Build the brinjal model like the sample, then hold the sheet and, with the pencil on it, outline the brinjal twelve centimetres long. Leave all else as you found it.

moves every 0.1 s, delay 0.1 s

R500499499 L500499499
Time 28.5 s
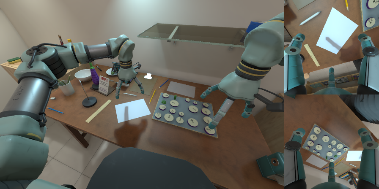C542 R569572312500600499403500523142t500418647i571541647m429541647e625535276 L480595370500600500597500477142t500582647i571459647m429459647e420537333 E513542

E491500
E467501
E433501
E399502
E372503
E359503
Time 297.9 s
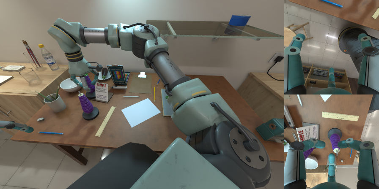C543 R435583356500600501439500421037t500474633i523513633m478513633e506528352 L387582284500600500575500566142t500582647i571459647m429459647e369529216 E459543

R569529515499508500500
R569528513499508500500
R570527512500508500500
R570526511500507499500
R571525511500506499500
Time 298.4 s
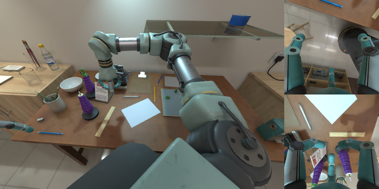C543 R462594362499600500431500428037t500474633i523513633m478513633e533536359 L387582284500600500575500566142t500582647i571459647m429459647e369529216 E459543

R571524511500505499500
R571524511500504500500
R571523512500504500500
R570522514500505500500
R570521515500506499500
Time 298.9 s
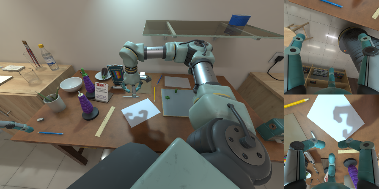C543 R489604367499600500426500433037t500474633i523513633m478513633e560543358 L387582284500600500575500566142t500582647i571459647m429459647e369529216 E459543

R570521517500506499500
R570519519500505499500
R570517521500505500500
R570515524500505500500
R569513525500504500500
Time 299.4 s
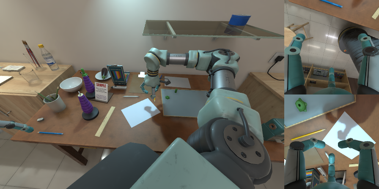C543 R517613374500600500421500438037t500474633i523513633m478513633e582548349 L387582284500600500575500566142t500582647i571459647m429459647e369529216 E459543

R568514526500504499500
R563515525500504499500
R549519518
R531521511
R515517505
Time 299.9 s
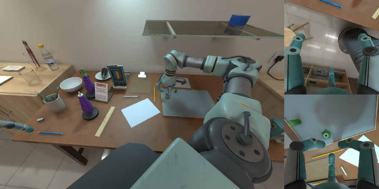C543 R542619384500600499418499443037t500474633i523513633m478513633e596552340 L387582284500600500575500566142t500582647i571459647m429459647e369529216 E459543

R506510502
R502503500501500500500
hold
hold
hold
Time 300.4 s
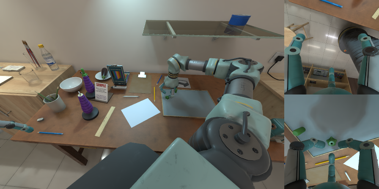C543 R546624386500600500418500443037t500474633i523513633m478513633e597553339 L387582284500600500575500566142t500582647i571459647m429459647e369529216 E459543

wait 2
R498498498
hold
R498498498
hold
R499498499
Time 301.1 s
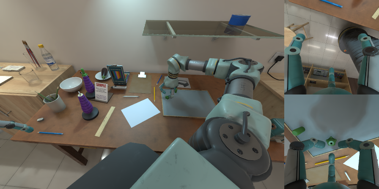C543 R546624386500600500418500443037t500474633i523513633m478513633e597553339 L387582284500600500575500566142t500582647i571459647m429459647e369529216 E459543

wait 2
R499504499500505500500
R499511500500509500500
R499518500500510500500
R500521500
R500519500500504500500
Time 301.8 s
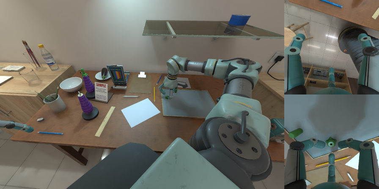C543 R545627386500600500414500449037t500474633i523513633m478513633e596553340 L387582284500600500575500566142t500582647i571459647m429459647e369529216 E459543

R500515499
hold
hold
R500500499
Rt500505500i496498500m503498500
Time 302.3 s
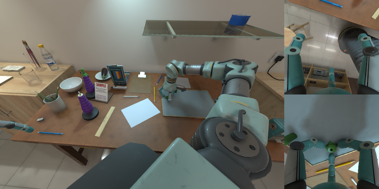C543 R545633386500600500412500452036t500474633i523513632m478513633e595554340 L387582284500600500575500566142t500582647i571459647m429459647e369529216 E459543

Rt500512500i490494500m510494500
Rt500509500i492496500m508495500
Rt500501499i498499499m503498499
Rt500501497i496498496m504498496
Rt500503497i494497495m506497495
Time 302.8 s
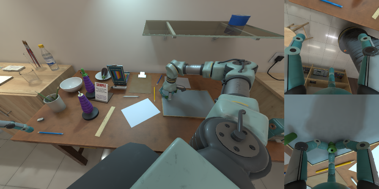C543 R545633387500600500412500452024t500481632i518510633m483510633e595554341 L387582284500600500575500566142t500582647i571459647m429459647e369529216 E459543

Rt500503498
Ri495497497m505497497
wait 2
R500494499
R500487499
R500475499
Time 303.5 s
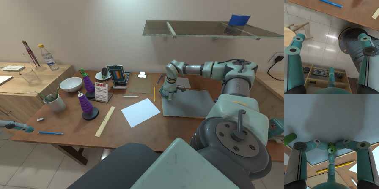C543 R545633386500600499412500452023t500481632i517510632m483510632e595554340 L387582284500600500575500566142t500582647i571459647m429459647e369529216 E459543

R497466498
R485459492501499500500
R471459485501497500500e491490507 Le500501501
R454466478500496500500
R443475474500495500500
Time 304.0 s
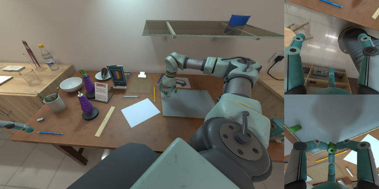C543 R540620384500600500413500451023t500481632i517510632m483510632e596552340 L387582284500600500575500566142t500582647i571459647m429459647e368529216 E459543

R436481472500495500500
R433484472500494500500
R432483473500494500500
R432481475500494500500e447487527
R431479478500494500500e442485526
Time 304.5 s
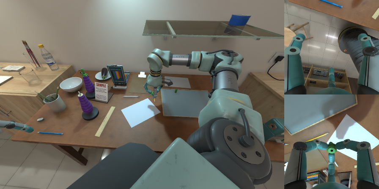C543 R515613374500600500417501444023t500481632i517510632m483510632e583548349 L387582284500600500575500566142t500582647i571459647m429459647e369530216 E459543

R431478480500494500500e440484523
R431477482499494501500
R431476483499494501500
R432474485500494501500
R432472485500494501500
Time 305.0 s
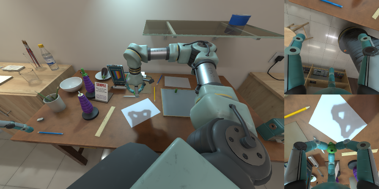C543 R488604367500600500422500438023t500481632i517510632m483510632e561542357 L387582284500600500575500566142t500582647i571459647m429459647e369529216 E459543

R433470486500495500500
R434468486500495500500
R436465487500495500500
R437463487501495501500
R438461487501494501500
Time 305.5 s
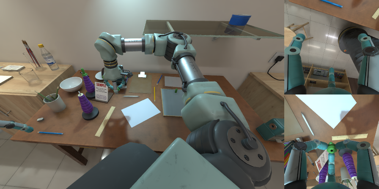C543 R462593362500600500426500432023t500481632i517510632m483510632e535535359 L387582284500600500575500566142t500582647i571459647m429459647e369529216 E459543

R438461487501494501500
R438461486500493500500
R437464484500493500500
R437473482500491500500
R439484480500490501500
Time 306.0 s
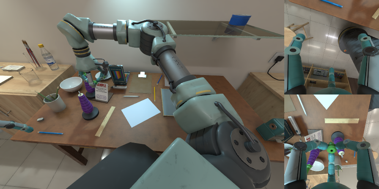C543 R437578358500600500433500426023t500481632i517510632m483510632e510526353 L387582284500600500575500566142t500582647i571459647m429459647e369529216 E459543

R449500482500490501500
R463513486501491501500
R479523491
R491525495
R498518498
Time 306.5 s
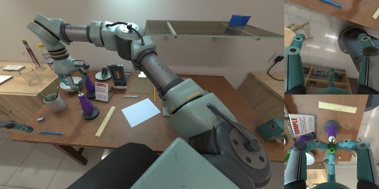C543 R421581352500600500442500419023t500481632i517510632m483510632e491526344 L387582284500600500575500566142t500582647i571459647m429459647e370529216 E459543

R501510499
hold
hold
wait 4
R503499500
hold
